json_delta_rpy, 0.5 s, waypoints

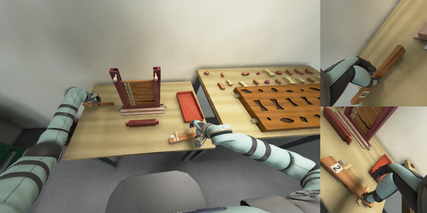R 365 -228 800, 0 0 -100, 99 11 0, 49, tips 13 8 104, 18 70 105, 4 70 106. L 641 355 764, -7 5 -100, -100 7 7, 7, tips 14 -33 104, 19 -53 104, 3 -52 104. Base. Camera 147 -9 1345, 60 -8 -80, -11 -99 2

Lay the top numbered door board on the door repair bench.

{"right": {"position": {"x": -0.2, "y": 0.0, "z": 0.0}, "rotation": {"roll": 0.1, "pitch": 0.0, "yaw": 0.0}, "grip": 0.60, "thumb": {"thumb_x": -0.6, "thumb_y": -0.2, "thumb_z": -0.5}, "index": {"index_x": 0.0, "index_y": -0.2, "index_z": 0.0}, "middle": {"middle_x": 0.0, "middle_y": -0.1, "middle_z": 0.0}}, "left": {"position": {"x": -0.1, "y": -0.7, "z": -22.9}, "rotation": {"roll": 0.0, "pitch": -0.2, "yaw": 0.1}, "grip": 0.00, "thumb": {"thumb_x": -0.3, "thumb_y": -12.1, "thumb_z": -4.3}, "index": {"index_x": -1.2, "index_y": 5.8, "index_z": -2.1}, "middle": {"middle_x": 0.2, "middle_y": 4.5, "middle_z": -1.7}}}
